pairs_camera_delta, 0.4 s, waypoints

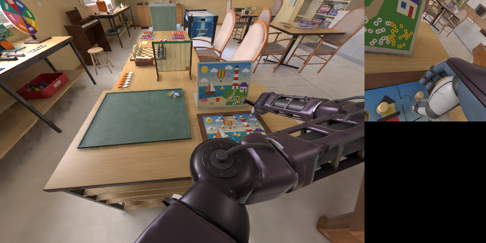R 385 -36 668, -1 59 81, 69 -59 43, 30, tips 12 18 105, 20 61 106, 5 61 105, -8 34 53, -18 33 48. Base. Head -60 48. Camera 510, 0 -67 -74

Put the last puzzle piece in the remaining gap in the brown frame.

position x=-52 y=-3 z=-32 rotation rx=+0.0 ry=-0.2 rz=-0.4 grip=+2 thumb thumb_x=+0 thumb_y=+0 thumb_z=+0 index index_x=+0 index_y=+1 index_z=+0 middle middle_x=+0 middle_y=+1 middle_z=+0 ring ring_x=+0 ring_y=+0 ring_z=+2 little little_x=+1 little_y=+0 little_z=+1 | base forward=+0 left=+0 turn_left=+0.0 | head pan=+0.3 tilt=+0.0
